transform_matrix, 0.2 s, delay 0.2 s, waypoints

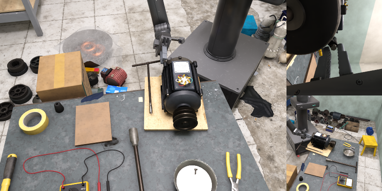R 509 -98 158, 82 57 1, -13 18 98, 15. Camera 1180 293 871, -50 -38 -78, -59 81 -1
matrix: -0.556 -0.131 0.821 0.509 0.802 0.178 0.571 -0.098 -0.221 0.975 0.006 0.158; gripper: 0.015

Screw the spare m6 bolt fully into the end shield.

matrix: -0.448 -0.356 0.820 0.508 0.649 0.501 0.573 -0.098 -0.614 0.789 0.007 0.160
